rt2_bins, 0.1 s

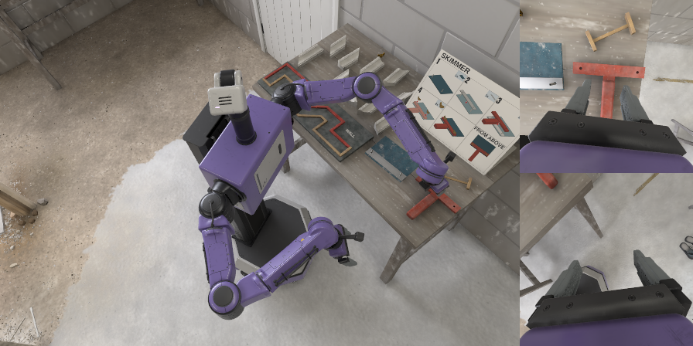R 478 -117 982, 36 25 -90, 57 -82 0, 94. L 650 240 960, 17 30 -94, 87 -50 0, 54. Base. Camera 577 -523 2266, -35 36 -87, 86 49 -14

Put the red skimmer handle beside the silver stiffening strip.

0 128 128 128 128 128 128 0 129 128 129 128 128 130 109 128 128 128
